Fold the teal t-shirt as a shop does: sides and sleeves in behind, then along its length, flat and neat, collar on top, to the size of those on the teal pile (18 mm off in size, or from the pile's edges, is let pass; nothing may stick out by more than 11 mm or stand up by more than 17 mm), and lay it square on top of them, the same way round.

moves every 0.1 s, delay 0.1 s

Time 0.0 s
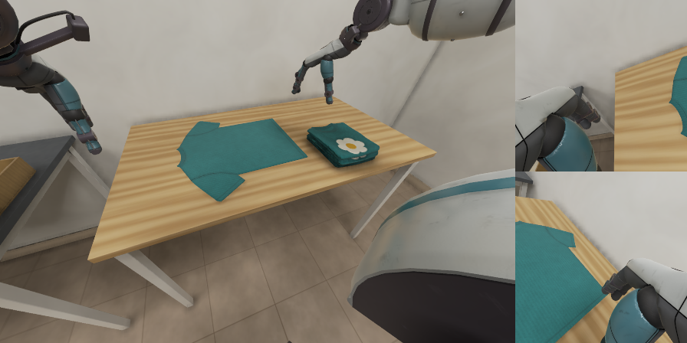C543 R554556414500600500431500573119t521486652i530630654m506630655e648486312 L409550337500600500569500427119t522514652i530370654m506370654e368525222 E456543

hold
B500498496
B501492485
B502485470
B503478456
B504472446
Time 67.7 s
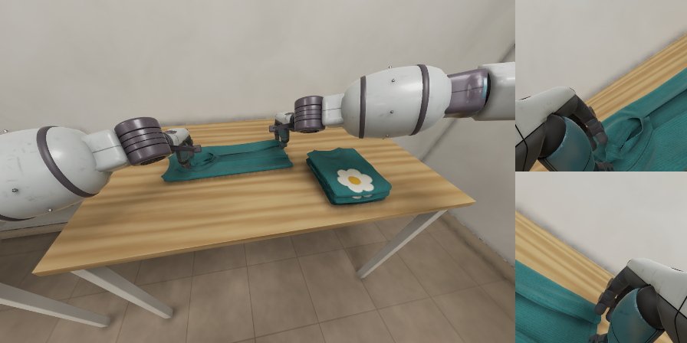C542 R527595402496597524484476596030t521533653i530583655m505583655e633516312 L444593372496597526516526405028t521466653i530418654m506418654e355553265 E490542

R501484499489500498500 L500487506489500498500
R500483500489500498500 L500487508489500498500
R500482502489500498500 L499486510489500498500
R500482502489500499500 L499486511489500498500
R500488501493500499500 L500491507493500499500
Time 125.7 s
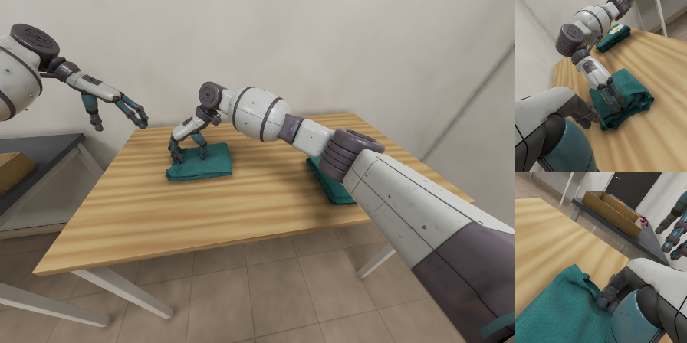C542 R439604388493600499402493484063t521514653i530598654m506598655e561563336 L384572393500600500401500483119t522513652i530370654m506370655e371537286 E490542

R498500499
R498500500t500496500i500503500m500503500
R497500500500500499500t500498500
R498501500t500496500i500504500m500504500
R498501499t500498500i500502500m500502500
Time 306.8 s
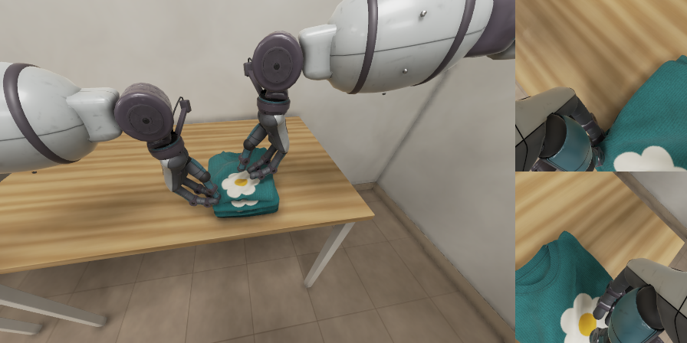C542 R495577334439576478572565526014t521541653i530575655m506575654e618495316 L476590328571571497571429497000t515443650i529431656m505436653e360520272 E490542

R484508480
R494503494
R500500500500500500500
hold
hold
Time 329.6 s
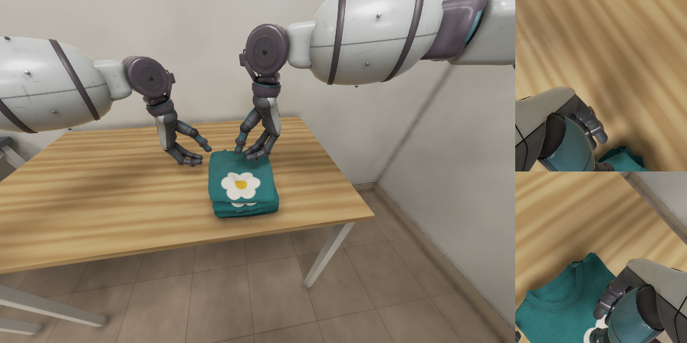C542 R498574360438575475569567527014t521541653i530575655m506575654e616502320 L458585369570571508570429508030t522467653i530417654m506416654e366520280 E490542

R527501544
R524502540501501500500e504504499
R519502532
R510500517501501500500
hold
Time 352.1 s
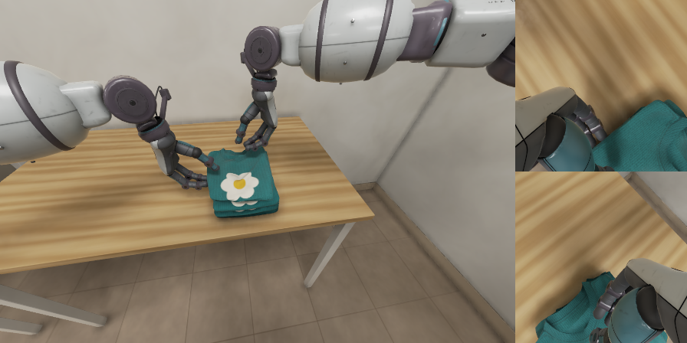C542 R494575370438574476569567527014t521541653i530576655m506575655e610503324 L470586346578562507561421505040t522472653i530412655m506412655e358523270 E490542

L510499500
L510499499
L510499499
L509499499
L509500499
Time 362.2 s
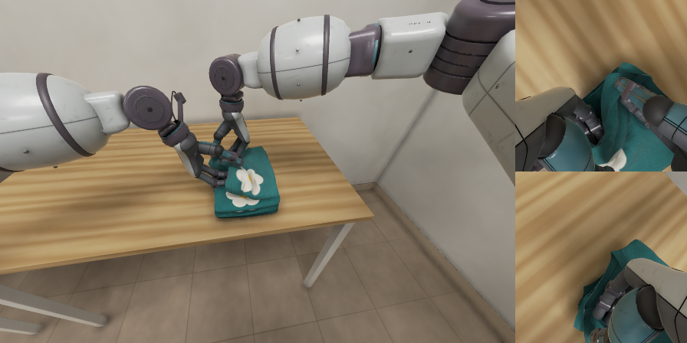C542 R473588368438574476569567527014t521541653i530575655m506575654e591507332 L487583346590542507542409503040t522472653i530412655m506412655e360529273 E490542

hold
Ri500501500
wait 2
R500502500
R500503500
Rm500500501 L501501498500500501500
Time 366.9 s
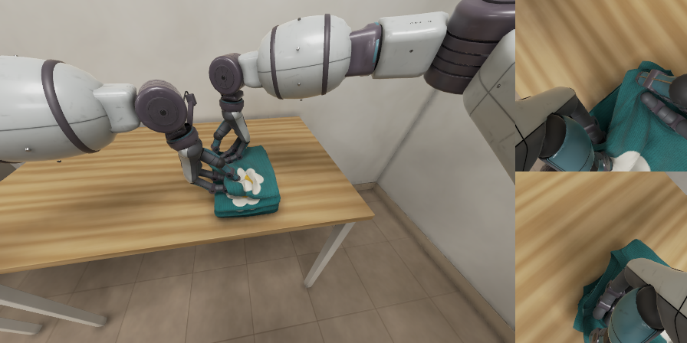C542 R473587368438574476570567526014t521541653i530575654m506575655e591507332 L486587339578562507561421505000t522456654i531436655m506438654e364520278 E490542

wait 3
Rm500503502
hold
hold
Rm500503501
hold
L499500499
L498501497
L497501494
L497501493
L497501493
L496501492
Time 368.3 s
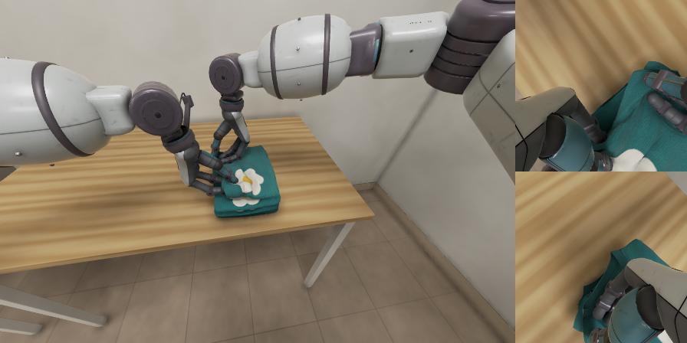C542 R473587368438574476570567526014t521541653i530575654m506575655e591507332 L484588336578562507561421505000t522456654i531436656m506438654e363521275 E490542

L496502492
R500501500501500500500 L495501492
L496501491
Ri499500500 L496501491
R499501501500500500500 L496501492
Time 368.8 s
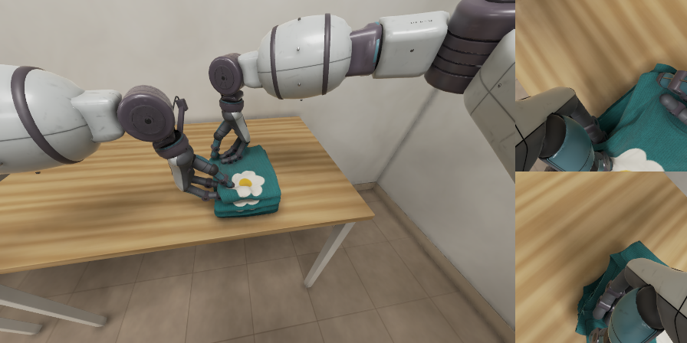C542 R473588368438575477570566527014t521541653i530575654m506576655e591506331 L482588332578562507561421505000t522456654i531436656m506438654e360521272 E490542

L496501493
L496501494
R500500500 L497501495
Ri501500501
Lt504462483
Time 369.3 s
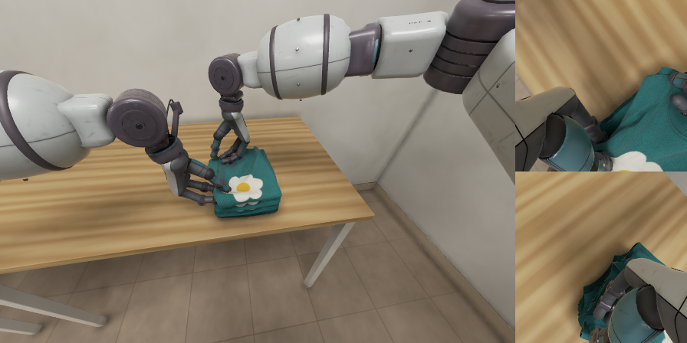C542 R473588368438575476570566527014t521541653i529575655m506576655e591506332 L480589329578562507561421505000t522456654i531436655m506438654e358522269 E490542

Rm500501500 L500500499
Ri500500499
hold
hold
Rm500501500
Lm501511494
Rm500500501
Rm500500501
hold
hold
hold
hold
hold
hold
hold
hold
Rm500500499
hold
hold
hold
Rm500501501
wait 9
R500494500t500498500i500503501m500503501
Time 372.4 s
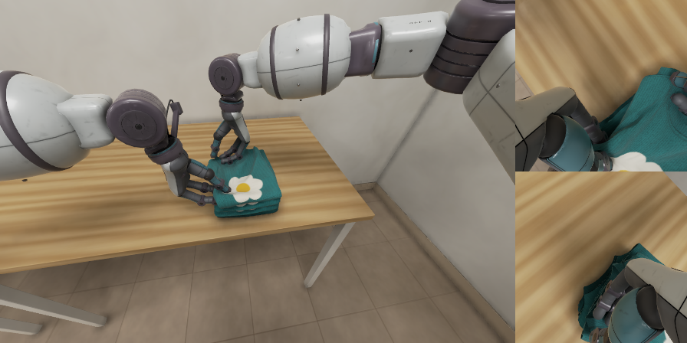C542 R473588368438575476570566527014t521541653i530575654m506575654e591506332 L480589329578562507561421505000t522456654i531436656m506438654e358522269 E490542

R500488501t500497500m500504500
R500485501i500503500
R499487501500499500500t500499500i500501500m500501500 L500500500
R499490504499493500500t500496500i500504500m500503500
R498494508499486501500t500493500i500507500m500506500
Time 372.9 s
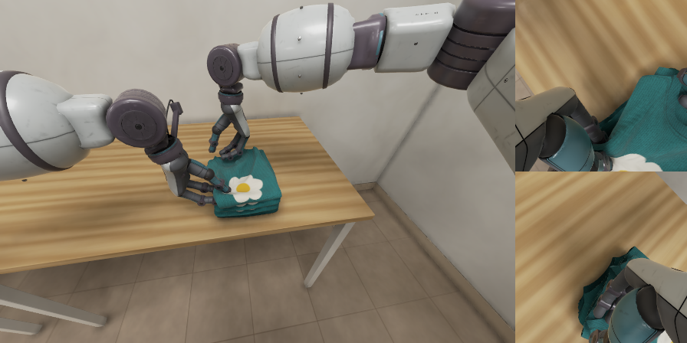C542 R473582369438575475569566528020t521538653i530578655m506579655e591505331 L480589329578562507561421505000t522456654i531436656m506438654e358522269 E490542

R498497509499483501500t500492500i500507500m500507500
R498497509498483501500e492503503
R497496508498484500500i500502500e490502503
R497497507499484500500e491504503
R497499507499483501500
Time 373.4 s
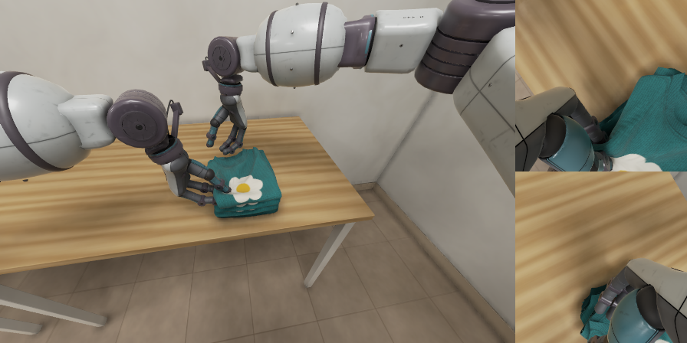C542 R472580373448573456557568546036t521530653i530586655m506586655e586508333 L480589329578562507562421505000t522456654i531436656m506438654e358522269 E490542

R498498508499483501500
R498498508499483501500
R497499507499483501500
R496500506499484501500
R497500506499484500500
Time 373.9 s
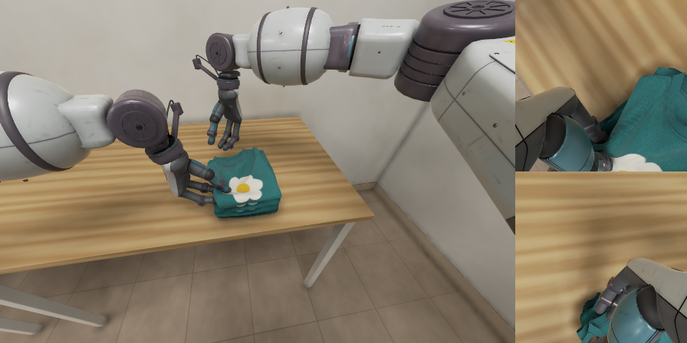C542 R471579376464572440539570560036t521530653i530586655m506586655e580512335 L480589329578562507562421505000t522456654i531436656m506438654e358522269 E490542

R497501506499483500500e484503503
R497501506499483501500e484502503
R496501506499484501500 Le499497499
R497502506499484501500
R497502506499483500500
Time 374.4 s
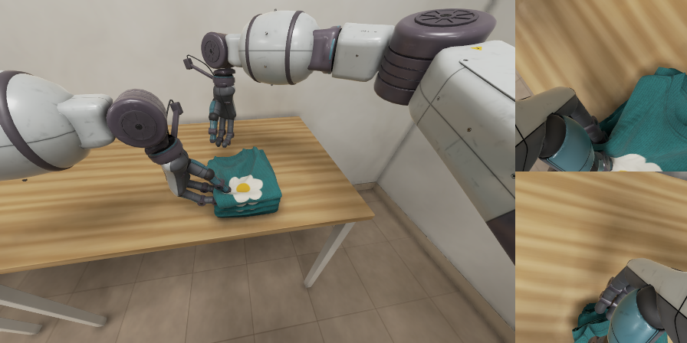C542 R471579379484570430518571568036t521530653i530586655m506586655e572514337 L480588329578562507561421505000t522456654i531436656m506438654e358521269 E490542

R497503505499483500500
R496504504499484501500
R496504504499485501500e485503501
R498502503499490500500
hold
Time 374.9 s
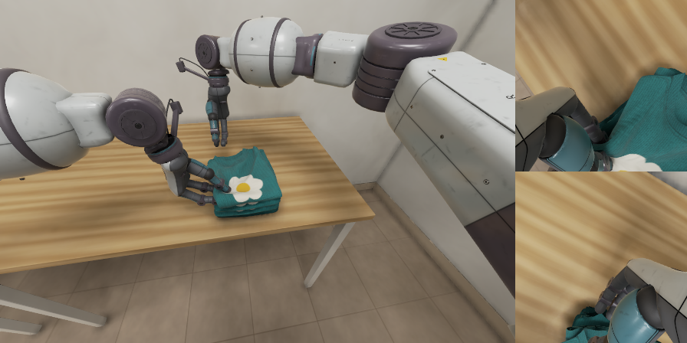C542 R470581381504569427497573568036t521530653i530586655m506586655e563516338 L480588329578562507562421505000t522456654i531436656m506438654e358521269 E490542

hold
hold
hold
R500500500
hold
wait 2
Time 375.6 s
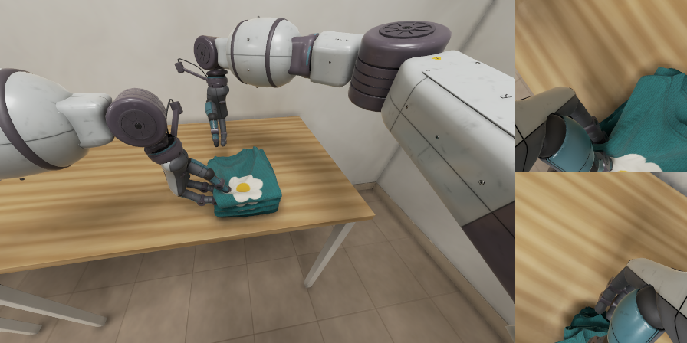C542 R470581381505568427496573568036t521530653i530586655m506586655e563516338 L480588329578562507561421505000t522456654i531436656m506438654e358521269 E490542

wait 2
R500504496502500500500
R500508491503500500500
R500509489504500500500
R499509489504500501500
R499509489504500501500
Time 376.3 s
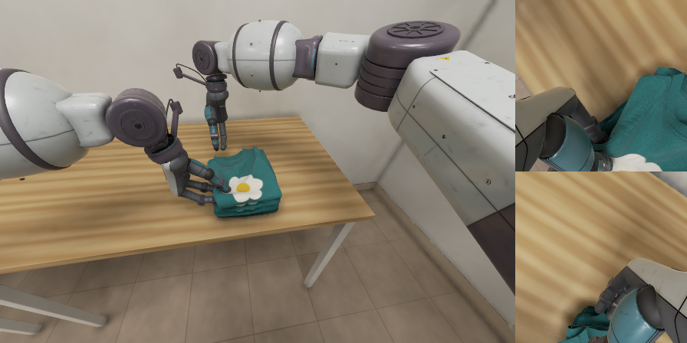C542 R470584377505572431496569572036t521530653i530586655m506586655e568516338 L480588329578562507561421505000t522456654i531436656m506438654e358521269 E490542

R499509490504500500500t500501500m500499500
R500505491
R501502491502500500500i500499500
R502501491m500499500
R502502490501500500500t500501500i500498500m500499500
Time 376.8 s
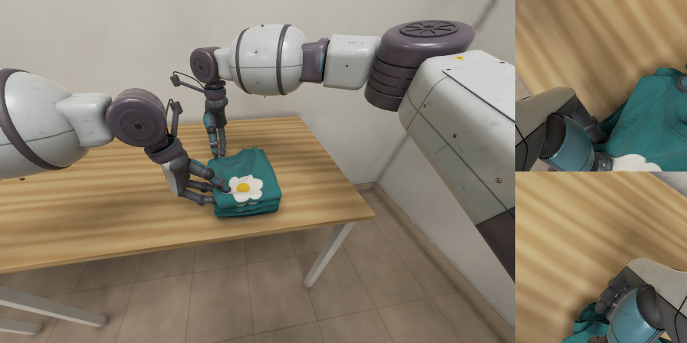C542 R470587372505576435495565576034t521531653i530585655m506585655e572516337 L480588329578562507561421505000t522456654i531436656m506438654e358521269 E490542

R501502491501500500500i500499500e506494498
R500501492501500500500t500502500i500498500m500498500e505494498
R500500495501500500500t500505500i500495500m500495500e504498499
Ri500495500m500495500
R500501502t500504500i500494500m500494500
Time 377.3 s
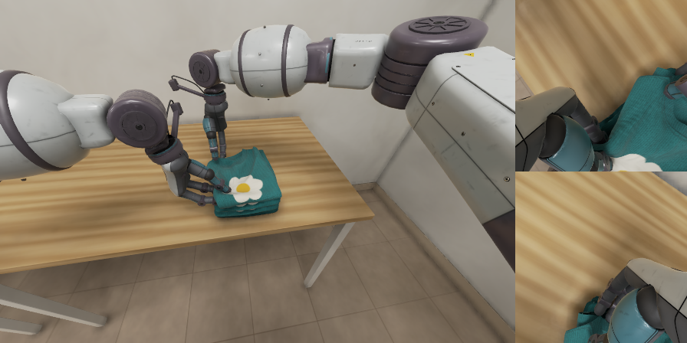C542 R470588369505577436495564577025t521535653i530580655m506581655e574515337 L480589329578562507561421505000t522456654i531436656m506438654e358521269 E490542

Rt500504500i500494500m500494500
R500501501t500504500i500494500m500494500
Rt500504500i500494500m500494500
R500501501t500504500i500494500m500494500
R500501502t500504500i500494500m500494500
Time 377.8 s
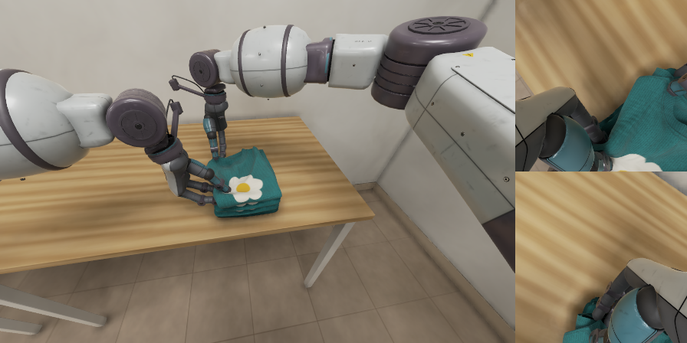C542 R470588369505577436496564577010t522541653i530571655m506571655e574515337 L480589329578562507561421505000t522456654i531436656m506438654e358521269 E490542

Rt500505500i500494500m500494500
R500500501t500505500i500493500m500494500
R500500501t500505500i500493499m500494499
R500501501t500505500m500494500
R499501501t500506500m500496500
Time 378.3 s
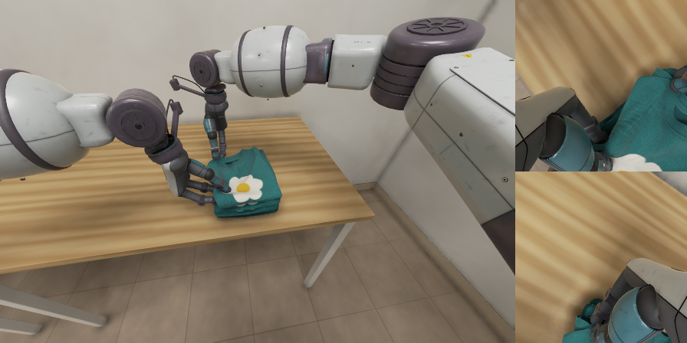C542 R470588370505577436496564577000t522545654i530564655m506563655e574515337 L480589329578562507561421505000t522456654i531436656m506438654e358521269 E490542

R499501501t501510497i499493498m500498499
R500501501t502523492i499485494m501494496
R500501501t504535485i498477489m501490494
Rt504537483i498475488m501490494
Rm501493496
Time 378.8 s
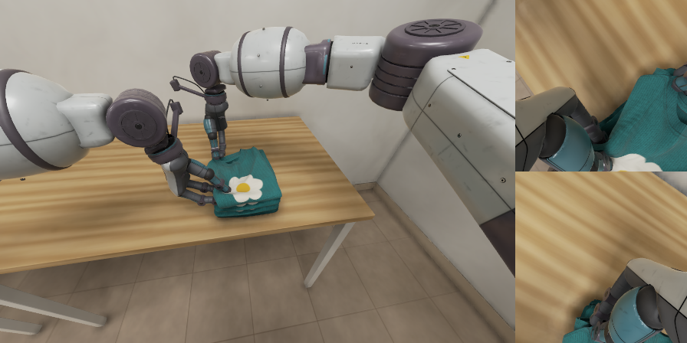C542 R470589371505577436496564577000t521549653i531563655m507554651e573516337 L480589329578562507561421505000t522456654i531436656m506438654e358521269 E490542

Rt505534485m500496498
hold
hold
hold
hold
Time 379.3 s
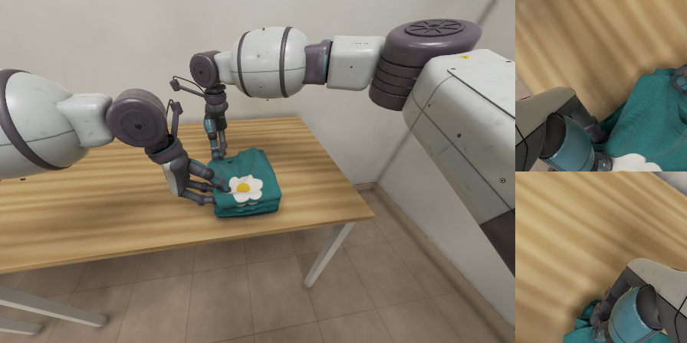C542 R470589371505577436495564577000t521549653i531563655m506553650e573516337 L480589329578562507561421505000t522456654i531436656m506438654e358521269 E490542

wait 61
Lt502467487i497522490m500509495
Lt501474491i497518493m500507497
Lt501480494i498514495m500505498
Lt501483495i499513495m501504498
Lt501484495i500510496m501503498
Lt501485496i500509497
Lt501486497i500507498m500502499
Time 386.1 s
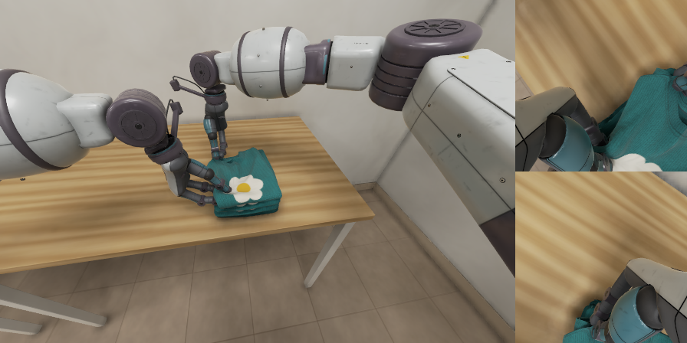C542 R470589371505577436495564577000t521549653i531563655m506553650e573516337 L480589329578562507561421505000t521458655i530437655m506438655e358521269 E490542

hold
Lt501487497i499507498
Lt501488497
Li499507498
hold
R500500501 Lt501489497
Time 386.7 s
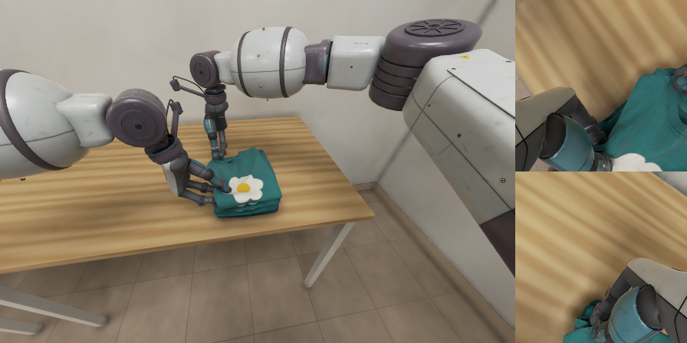C542 R470589371505577436495564577000t521549653i531563655m506553650e573516337 L480589329578562507561421505000t521457655i530435655m506437655e358521269 E490542

R500500502 Li500507498
R500499503 Lt501489497
R500499503
R500499503
R500500503
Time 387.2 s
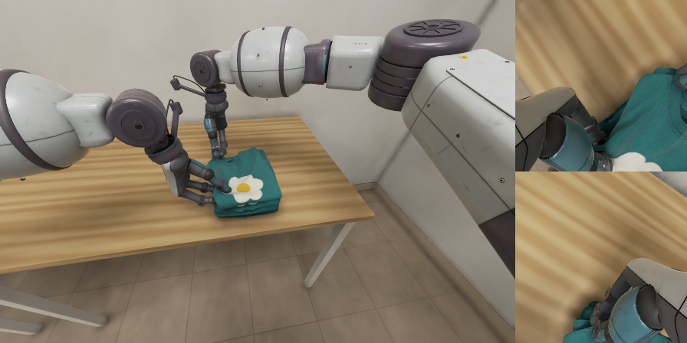C542 R470589372505577436495564577000t521549653i531563655m506553650e573516337 L480589329578562507561421505000t521457655i530435656m506437655e358521269 E490542

R500500503
R500500503
R500499503
R500499503
hold
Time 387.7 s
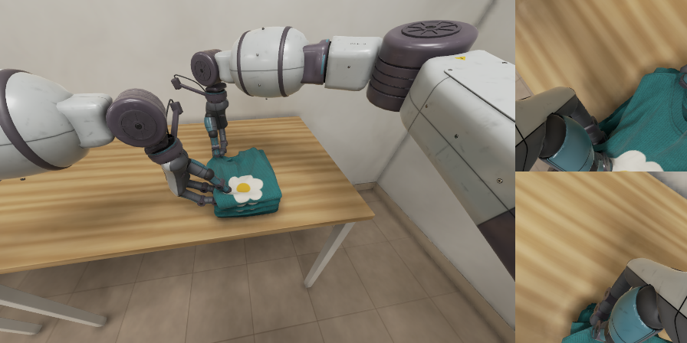C542 R470588373505577436496564577000t521549653i531563655m506553650e572516337 L480589329578562507561421505000t521457655i530435656m506437655e358521269 E490542

hold
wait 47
R500500502
R500500503
hold
R499500502
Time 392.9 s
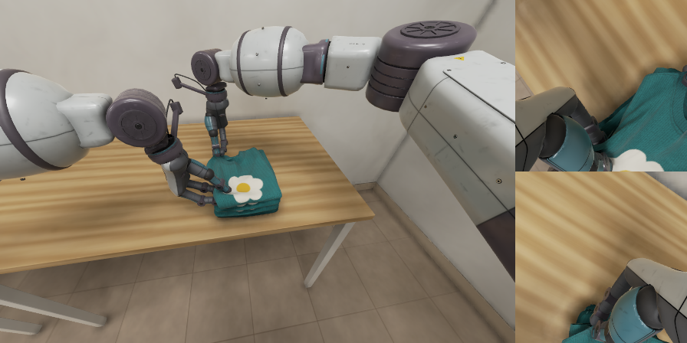C542 R470588374505577436496564577000t521549653i531563655m506553650e572516337 L480589329578562507561421505000t521457655i530435656m506437655e358521269 E490542

R499500503
R500500503
R500500503
R500499503
R500499503
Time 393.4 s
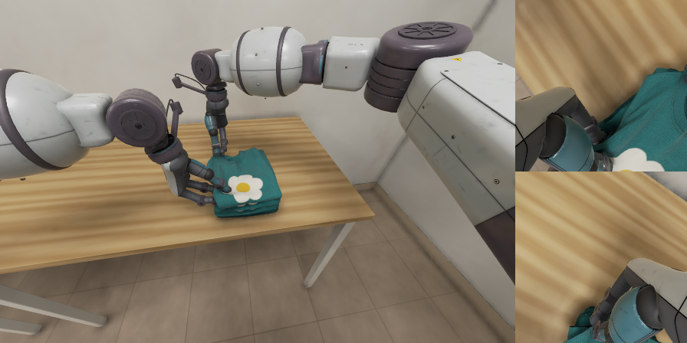C542 R470588375505577436495564577000t521549653i531563655m506553650e571517337 L480589329578562507561421505001t521457655i530435656m506437655e358521269 E490542

R500500503
R500500503
R500500503
hold
R500500502
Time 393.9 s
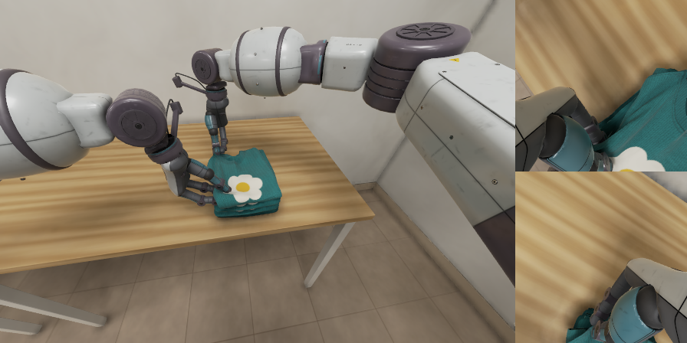C542 R470588376505577436495564577000t521549653i531563655m506553650e570517338 L480589329578562507561421505001t522457655i530435656m506437655e358521269 E490542

hold
hold
Lt500490498i499507498
Lt500491498m500502499
Li499506498
hold
hold
hold
hold
hold
Lt500491497
hold
Lt500491498
Lt500491498
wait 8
Li500505499
Lt500492498i500502499m500499499
Lt500495498i500498499m500495499
Lt500497498i500495499m500492500
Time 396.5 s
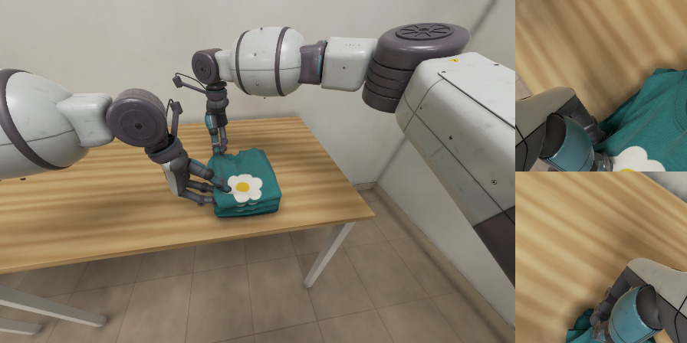C542 R470588377505577436495564577000t521549653i531563655m506553650e570517338 L480589329578562507561421505001t522457655i530434656m505436655e358521269 E490542

Li500496499
Li500497499m500493501
Lm500494501
Lt499499500m500494502
Lt498499500i499499500m500494502
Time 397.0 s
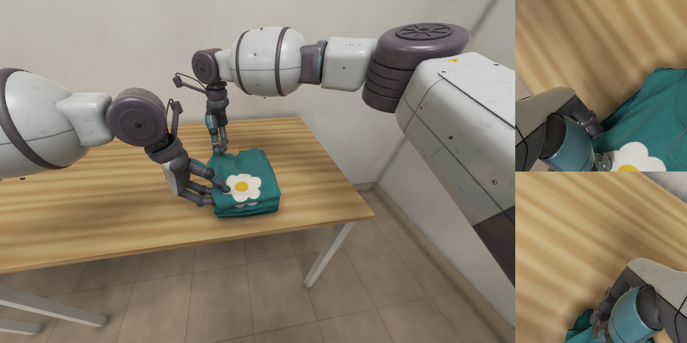C542 R470588377505577436496564577000t521549653i531563655m506553650e570517338 L480588329578562507562421505005t522455653i530428654m506431653e358521269 E490542

Lm500494502
Lm500494502
Li500501500
Lm500494502
Li500502500
Lm500494503
hold
L500501500
L500500500i501501500
L500499500
L500499500
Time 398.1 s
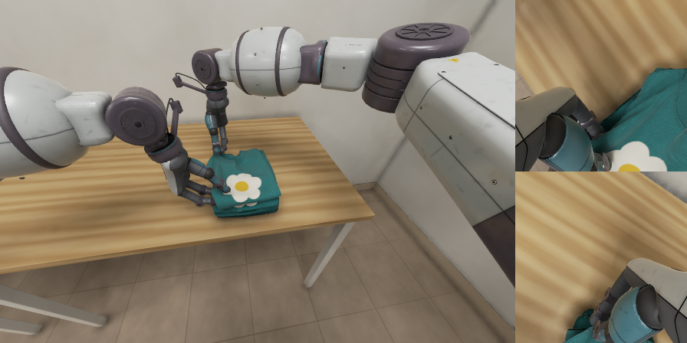C542 R470588377505577436496564577000t521549653i531563655m506553650e570517338 L480588329578562507562421505006t521455653i530429655m506428655e358520269 E490542

R500500501 Lt500499499m500497501
R500500502
R500500503 Li499502500m499498501
R500499503 Lt500499500m499499500
R500499503
